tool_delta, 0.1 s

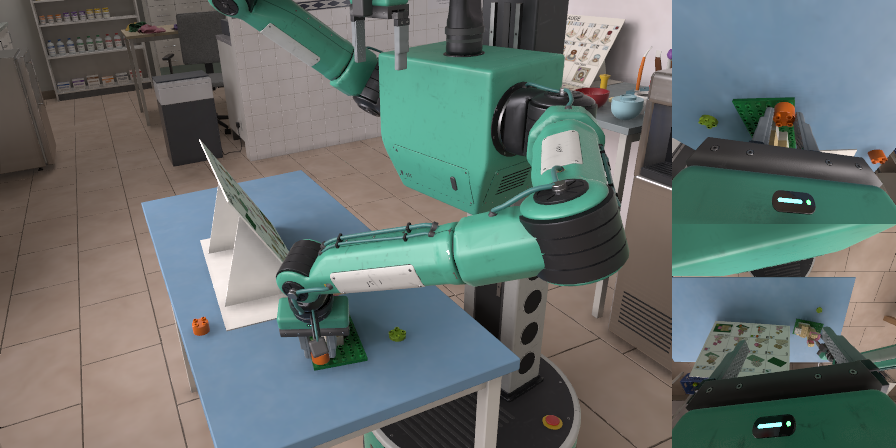R 68 177 1055, 0 100 0, 55 1 -83, 110. L -66 613 787, 2 95 33, -100 0 5, 30. Base. Camera 645, -3 43 90, 100 6 0

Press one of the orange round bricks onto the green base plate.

R500500500 L499500502500500500470
